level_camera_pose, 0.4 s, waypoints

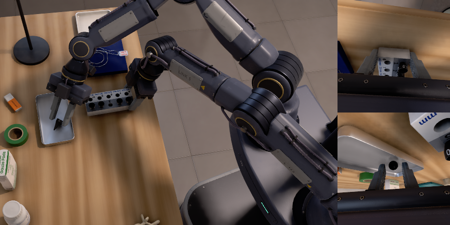R -194 1077 580, -29 75 -60, 90 0 -44, 31. L 4 1081 668, -33 94 -9, 25 0 -97, 60. Camera 1941, 10 86 50, 99 -11 0
R452769395471575440590500456031 L501770417467594491525500403060

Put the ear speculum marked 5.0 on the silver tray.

R454762396472579445587497451031 L501770417467594491525500403053
